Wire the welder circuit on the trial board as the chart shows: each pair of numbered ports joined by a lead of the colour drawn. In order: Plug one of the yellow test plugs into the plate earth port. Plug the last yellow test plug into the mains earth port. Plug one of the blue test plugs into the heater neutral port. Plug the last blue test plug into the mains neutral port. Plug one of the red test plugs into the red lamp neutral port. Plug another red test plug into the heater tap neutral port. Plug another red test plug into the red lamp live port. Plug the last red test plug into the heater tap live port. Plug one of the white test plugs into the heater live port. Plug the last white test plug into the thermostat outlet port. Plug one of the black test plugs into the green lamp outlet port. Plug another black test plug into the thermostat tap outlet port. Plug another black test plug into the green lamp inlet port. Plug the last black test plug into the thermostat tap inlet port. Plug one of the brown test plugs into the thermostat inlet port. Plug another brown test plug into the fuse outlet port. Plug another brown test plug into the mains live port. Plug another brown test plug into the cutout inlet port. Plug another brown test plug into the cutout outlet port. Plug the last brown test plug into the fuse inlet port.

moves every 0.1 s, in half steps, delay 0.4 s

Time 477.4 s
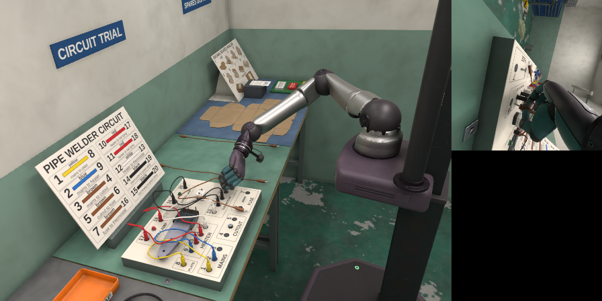C531 R482685510420554474531500405000t518535606i519555608m507544565r490542558l478541552e587623586

R506504501
R504504499
R504504499
R506502501t501505498i501495497m500501499l501501499
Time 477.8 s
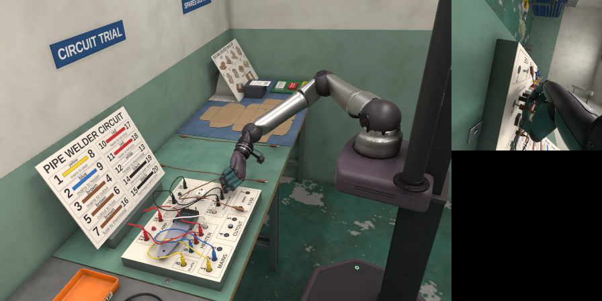C531 R483686510420554474531500405000t518535606i519555608m507544565r490542558l478541552e587624586

R510502502t501506497i501494496r500501499
R513502505t501507497i501493496m500501499
R514504503t502508496i502492495m500500499r500501499l500500499e517510504
R512504503t502509496i502491495r500500499e514520501
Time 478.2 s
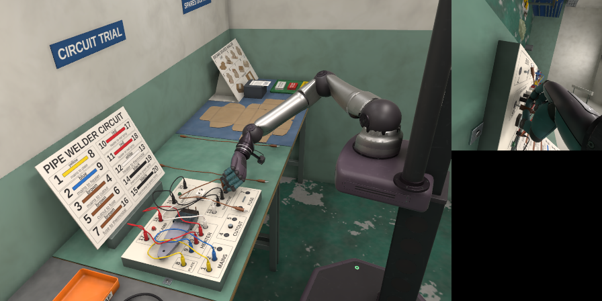C531 R483686510420554474531500405000t517535606i519555608m507544564r490542558l478541552e588625586

Re514520503
R503504503
R501506504500500498500
R498504501502500490500
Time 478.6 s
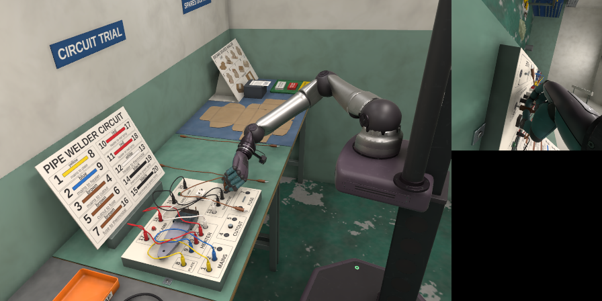C531 R485687511420554474531500405000t517535606i519555608m507545563r490543556l478542551e590626586

R496504499507502481500
R497504497509502471500
R501502496512500468500
R502502499513500466500
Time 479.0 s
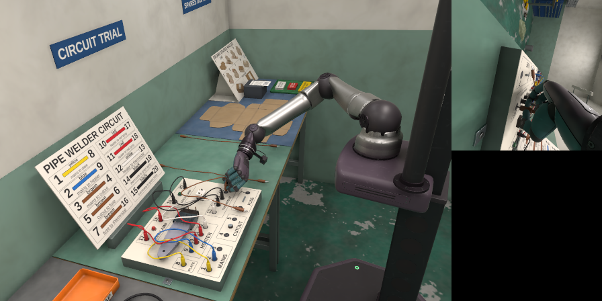C531 R485687511421555474531500405000t517535606i519555609m507545563r490543556l478542551e590627586

R502502500510500467500
R500502502508500477500
hold
R502502500
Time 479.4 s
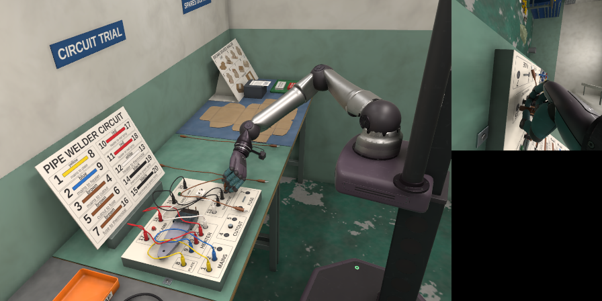C531 R485688511431569478531500405000t517535606i519556609m507545563r490543556l478542551e582614584

R502502500500500498500
hold
hold
Rt501509496i501491495
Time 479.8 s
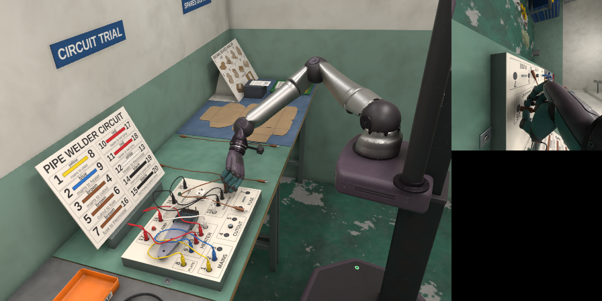C531 R485689511438576480531500405000t517535607i519556609m507545563r490543556l478542551e577609581

R502500500t501503498i500498497m500499504r500500503l500499501
Rt500496500i499506499m500499509r500497505l501498506
Rt500493501i498510499m499500508r500498509l501497506
Rt500492502i498510500m499500506r500498508l501499506
Rt500496500i499505500m500499504r500500506
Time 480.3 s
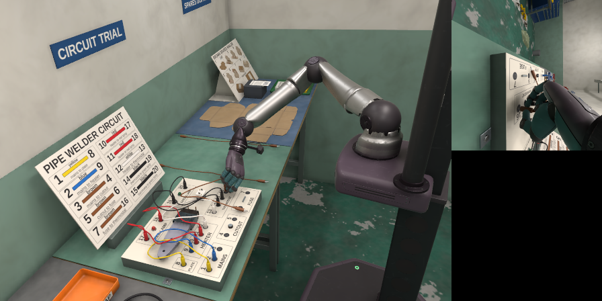C531 R485689511439577480531500405000t517535606i519556609m507544564r490543557l478541551e577609581

Ri500501500m500500503r500500504l500500502
Rm500500503
Rl500500501
hold
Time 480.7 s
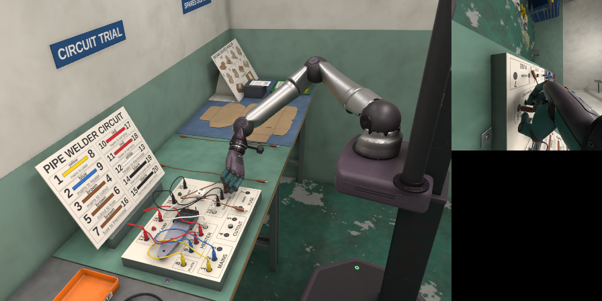C531 R485689511439577480531500405012t517528607i517566608m506543573r490540566l479539558e577609581

R500498498501502494500m500501502
R499494498504506483500
R499490496507508471500m500501501
R497488495509510463500r500501500
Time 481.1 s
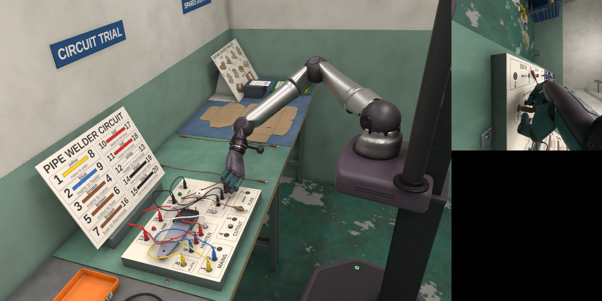C531 R485689511439577480531500405011t517528606i517566608m506543575r490540567l479539560e577609581

R497488497510512461500
R497486497508512461500r499501499
R497486497508512461500m500500499
R497488497508512459500
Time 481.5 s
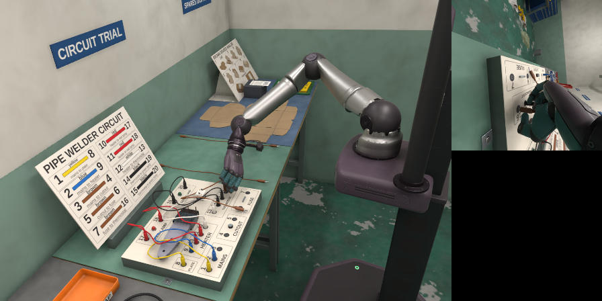C531 R486688511449584484527499404012t517528606i517566608m506544576r490540568l479539560e572602578

R497488497510512459500r500499499
R496488499510512461500m500499499
R497486497510512461500
R496486499510512461500
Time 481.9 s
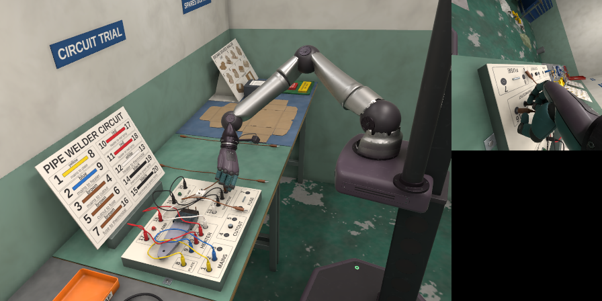C531 R486686511468594491520498402012t517528606i518566608m506544575r489541567l479539560e564594570

R497490497508510467500
R498494500505506479500
R500496500
hold
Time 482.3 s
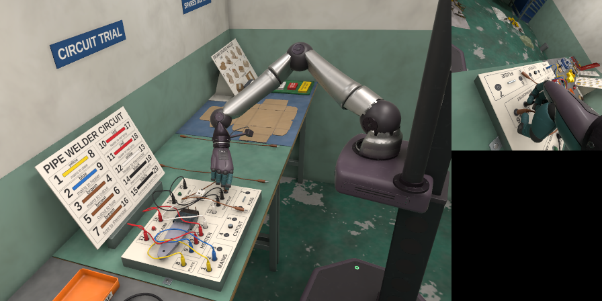C531 R486685511490599498513499401011t517528606i518566608m506543574r490540566l479539560e556590562

hold
hold
hold
hold
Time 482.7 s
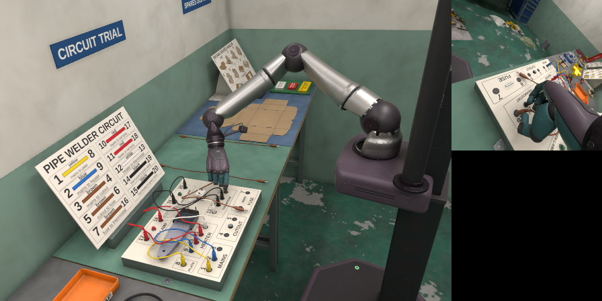C531 R485684511500600500510500401011t517528606i518566608m506543574r490540566l479539560e553589559

hold
hold
R499500504t500505500i500495500
R497500505
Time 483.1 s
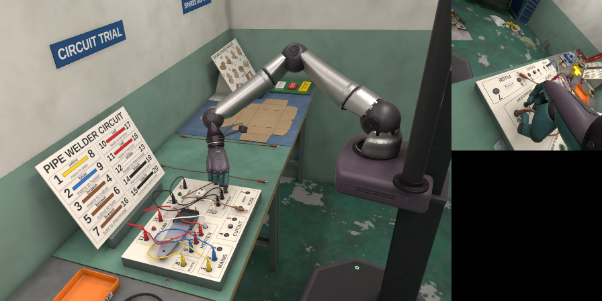C531 R485684511500600500510500401011t517528606i518566608m506543574r490540566l479539560e553589559

Ri501495500
Ri501495500
Rt500501500i501495500
Rt500502500i500495500
Rt500503500i500495500
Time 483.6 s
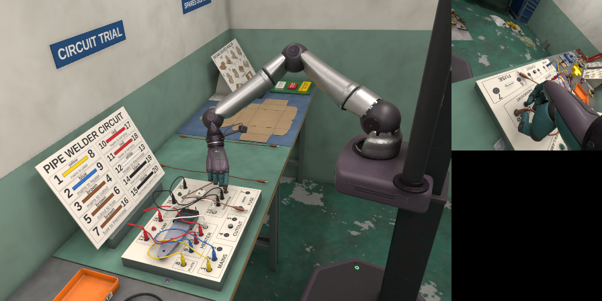C531 R485684511500600500510500401005t517532606i518562608m506543574r490540566l479539560e553590559

Rt500503500i500495500
R506500501t500503500i501495499
R510502502t500499500i500499500
R512508503t501504497i501495497m500500499l500500499
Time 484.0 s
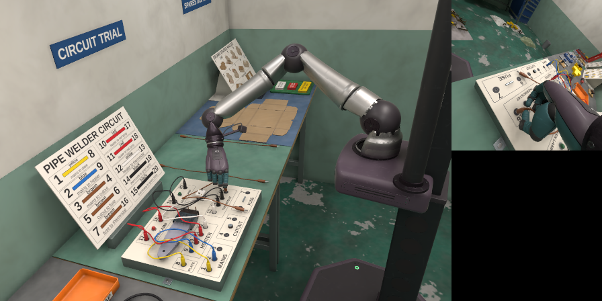C531 R485684511500600500510500401000t517534607i519556608m506543574r490540566l479539560e553590559

R508512502t501509495i502491494m500500497r501500497l501500497
R502514500t502513493i503488492m500500497
R498516500m500500497r500500497l501501497
R500516498m500500497r500500497l501500497
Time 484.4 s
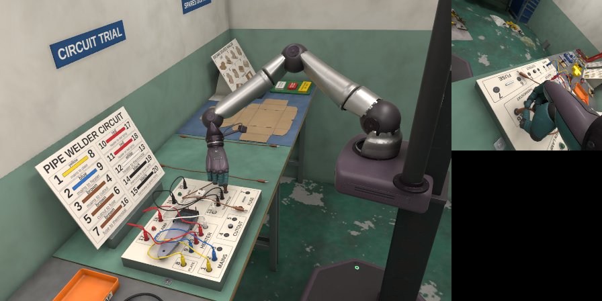C531 R485684512500600500510500401000t517535607i519553608m506543574r490540566l478539560e553590560

R505514495m500500497r500500497l500500498
R509512498m500500497r500500497l500500498
R510512500
R509514506m500500497r500501497l500501498
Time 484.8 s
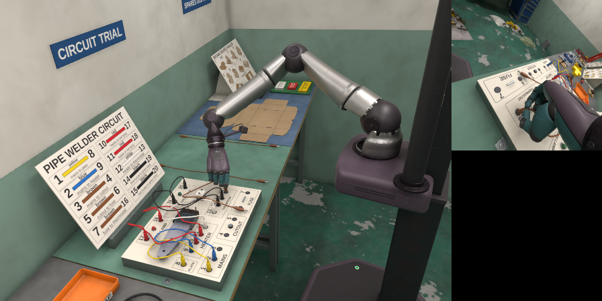C531 R485685512499600500510500401000t518536606i519553607m506543570r490540563l479540556e553590559

R506510508
R502510507m500500497l500501498
R500510506r499501499
R501510502
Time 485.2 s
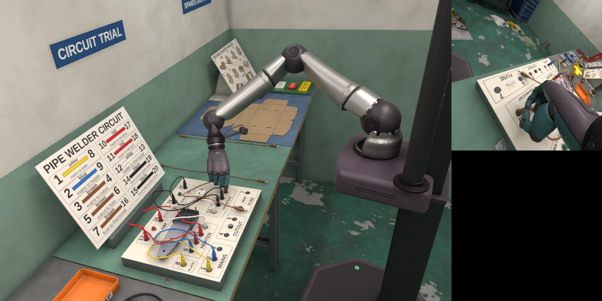C531 R486686511499600500510500401000t518536606i519553607m507544567r490540559l479540554e553590560

R502510500m500501499r500501499l500501499
hold
hold
R504510501m500501499r499502499
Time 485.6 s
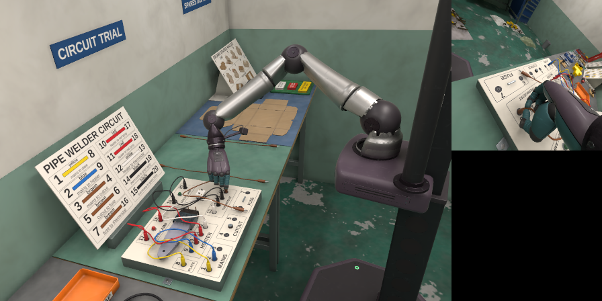C531 R486687512499600500510500401000t518536606i519553607m507544564r490541557l478541552e553591560

hold
hold
R504506501t501512495i502489494
R504502501t501505498i501497497m500498503r500499502l500500502
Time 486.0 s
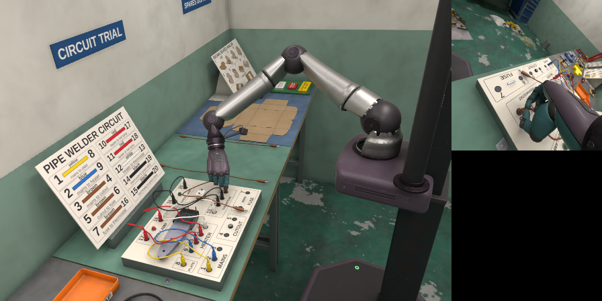C531 R485687512500600500510500401000t518536605i519553607m507545563r490542556l478542551e552591560

Rt500497502i499507500m500498508r500498506l501497504
Rt499492502i498512501m500499510r500498509l501498506
Rt499491502i498513501m499500510r500498507l500499504
R504498499i499507501m499499506r500499505l500500502
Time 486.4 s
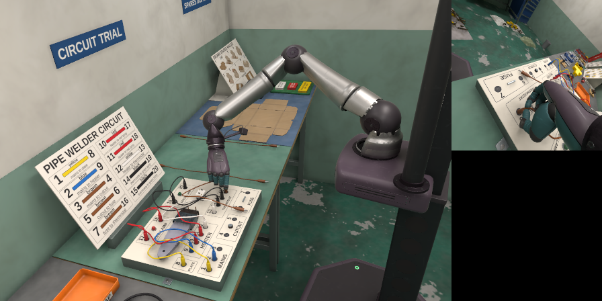C531 R485687511500600500510500401000t518536606i519553607m507545563r490543556l478542551e553591560

R504488499t500499499i500502500m500501505r500500502l500500502
R504476499m500502504
R502456499500500500500
R502442499l501500501
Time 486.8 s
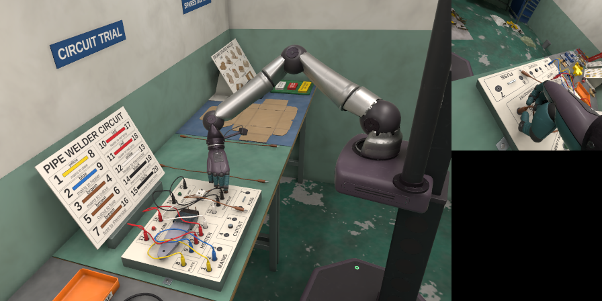C531 R486687512500600500510500401011t517529607i518565608m506543573r490540565l478540557e553591560

R500430498m500500499
R502430499m500500498
R502438499l500500501
R502452500m500499498
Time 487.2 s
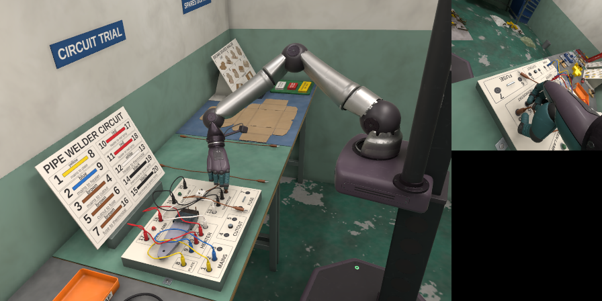C531 R486683511500600500510500401012t517528606i518566608m506544577r490540566l478540558e554587559

R502470500m500499499
hold
hold
hold
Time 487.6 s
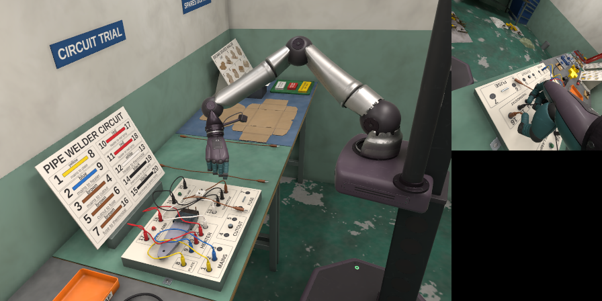C531 R486672511500600500510500401012t517528606i518566608m506544575r490541566l479539559e557582558

hold
R504498491499508498500t500502499i500498499m500500499
R506500483498516493500t500504498i500496498m500500497r500500498l501500498
R510500469497528489500t500501500i500498500m500500499r500500499l501500500
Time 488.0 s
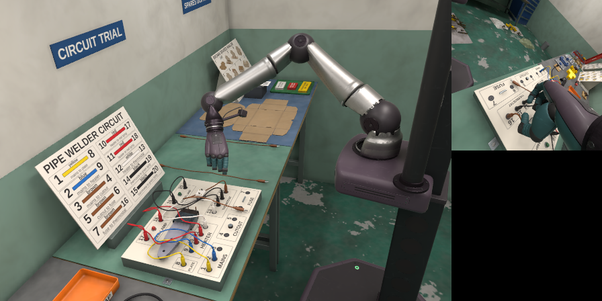C531 R486669511500600500510500401011t517529606i518566608m506544574r490541566l478539560e557581558

R514500462497536487500t500499501i500500501m500500501r500499500
R515500454496542484500r500500501
R516500452496546483500i500501500
R516502452496546483500
R516504451496546483500
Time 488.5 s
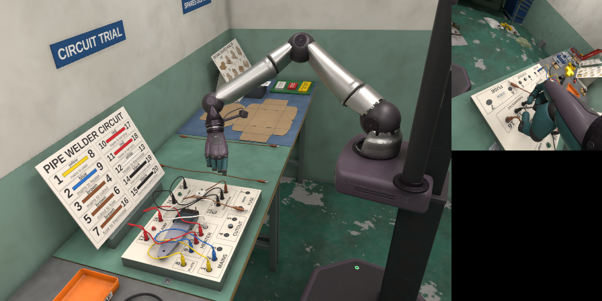C531 R486669508504600499500499400008t517531605i518564607m506543573r490540565l479539559e558579557

R518510451496546483500
R519522449496544484500
R518540453497536487500
R516558459498524491500
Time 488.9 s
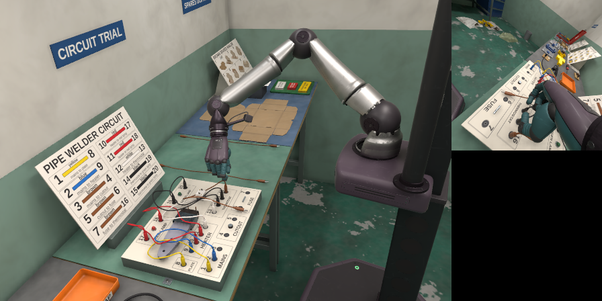C531 R489670500513599495474498403010t517529606i518565608m506543574r490540566l479539559e559575554

R512562470499514496500
R509552480
R507532489
hold
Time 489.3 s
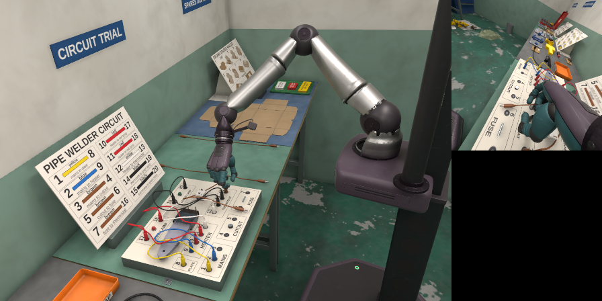C531 R492674491520597489452500412010t517529606i518565608m506543574r490540566l479539559e557574552

hold
hold
hold
R504502499500492498500
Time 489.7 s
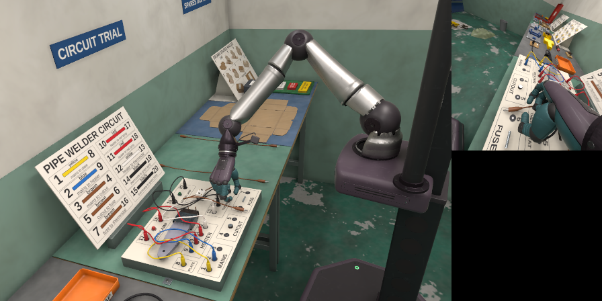C531 R493682488521597487449500414010t517529606i518565608m506543574r490540566l479539559e554578552

R505506495499484498500
R508510492498472493500
R511514488496464493500
R512514486498458491500
R514516487498456491500
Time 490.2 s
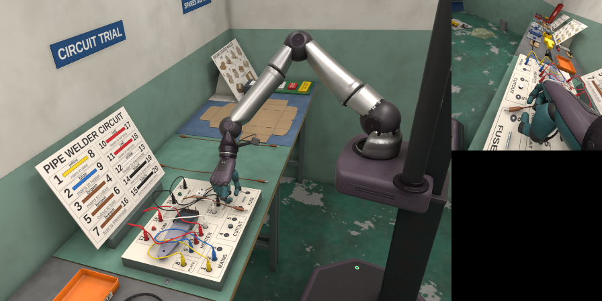C531 R493683488522597488450500413010t517529606i518565608m506543574r490540566l479539559e554578552

R514520487498456491500
R513524489496458491500
R511528490498468493500
R506530493499480496500
